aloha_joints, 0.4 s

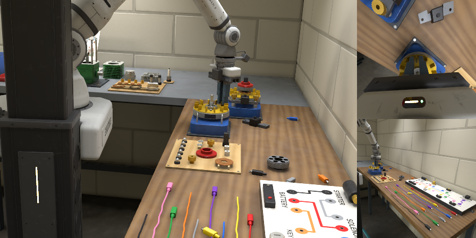R joints 57 42 97 0 41 -5, 368 -479 83, 0 0 -100, -79 -61 0, 13. Torso joints 548. Base. Camera -1195 -299 473, 96 -2 -28, -1 -100 4
[1.000, 0.741, 1.687, 0.002, 0.712, -0.087, 0.12, 0.548, 0.000, 0.000, 0.000]

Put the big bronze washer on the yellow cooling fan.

[1.095, 0.608, 1.812, 0.002, 0.716, -0.274, 0.12, 0.548, 0.000, 0.000, 0.000]
